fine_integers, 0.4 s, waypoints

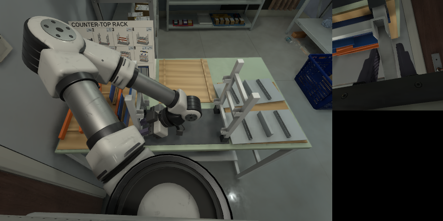R 512 116 922, -4 81 -59, -100 -5 0, 30. Base. Head 2 56. Camera 241 2 1454, 56 2 -83, 3 -100 0
51191,11586,92240,-17053,16209,8632,2968,0,0,0,341,9766

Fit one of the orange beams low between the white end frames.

51234,10778,92631,-17053,16197,8611,3180,8,-17,0,341,9766
